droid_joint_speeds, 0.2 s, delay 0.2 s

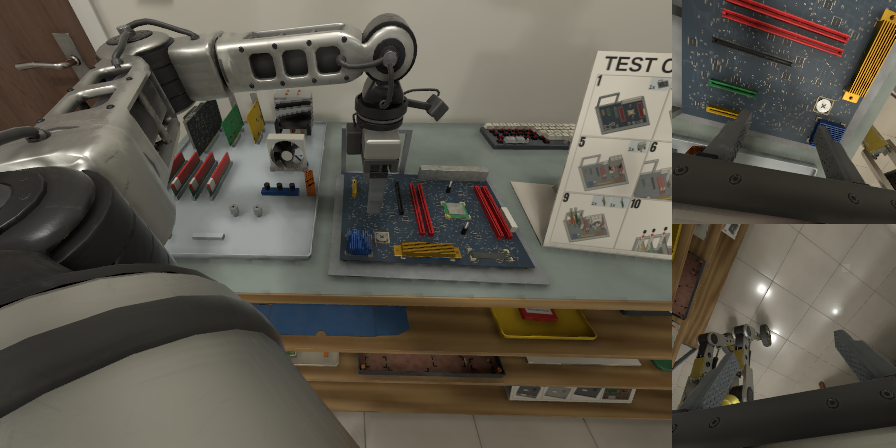R joints 150 -11 115 95 32 83 115, 334 -439 272, 0 0 -100, 0 -100 0, 110. L joints 94 66 -87 113 -86 95 4, 400 290 79, 0 0 -100, -68 -73 0, 73. Torso joints 355. Base. Head 46 45. Camera 96 59 371, 49 51 -70, 72 -69 0

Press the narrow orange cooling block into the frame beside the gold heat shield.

[0.00, 0.00, 0.00, 0.00, 0.00, 0.00, 0.00, 0.00, 0.02, 0.33, 0.11, -0.39, -0.03, 0.19, -0.61, 0.34, 0.000, 0.000, 0.000, 0.00, 0.00, 0.00]
